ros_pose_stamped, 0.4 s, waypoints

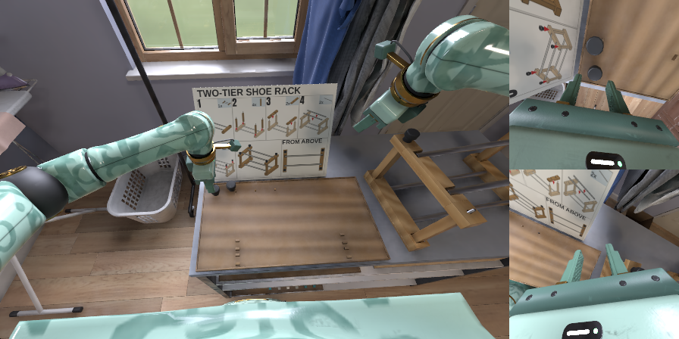R 486 -291 276, 43 2 -90, 58 -78 25, 42. L 464 108 77, 0 -1 -100, -100 -2 0, 45. Base. Camera 123 -4 594, 59 -3 -81, -5 -100 0
right_pose: {position: {x: 0.4863, y: -0.2905, z: 0.2756}, orientation: {x: 0.919, y: 0.329, z: 0.209, w: 0.063}}
right_gripper: {position: 0.0423}
left_pose: {position: {x: 0.4641, y: 0.1076, z: 0.0769}, orientation: {x: 0.714, y: -0.700, z: 0.004, w: 0.000}}
left_gripper: {position: 0.0453}
base: {forward: 0.0000, left: 0.0000, turn_left: 0.000}

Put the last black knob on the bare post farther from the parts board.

right_pose: {position: {x: 0.4864, y: -0.2905, z: 0.2754}, orientation: {x: 0.919, y: 0.329, z: 0.209, w: 0.063}}
left_pose: {position: {x: 0.4627, y: 0.1043, z: 0.0310}, orientation: {x: 0.711, y: -0.703, z: 0.000, w: 0.004}}
base: {forward: 0.0000, left: 0.0002, turn_left: 0.000}
